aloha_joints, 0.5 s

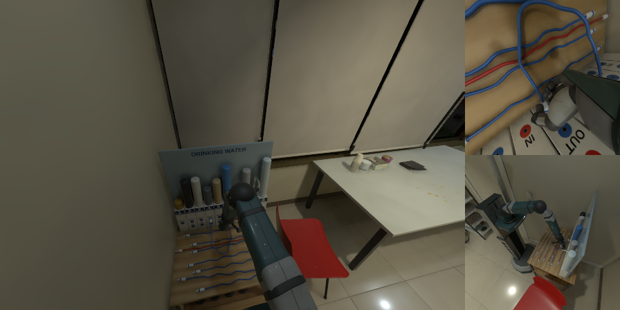R joints -9 70 89 -4 -98, 638 58 832, 50 -52 -69, 2 80 -59, 9, tips 18 30 106, 18 64 108, 6 44 72. Torso joints 802. Camera 28 156 1775, 83 -16 -54, -19 -98 0
[-0.161, 1.218, 1.558, -0.061, -1.708, 0.09, 0.018, 0.030, 0.106, 0.018, 0.064, 0.108, 0.006, 0.044, 0.072, 0.802]

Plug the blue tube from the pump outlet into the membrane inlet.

[-0.163, 1.212, 1.565, -0.027, -1.704, 0.07, 0.018, 0.033, 0.107, 0.018, 0.061, 0.108, 0.007, 0.043, 0.074, 0.802]
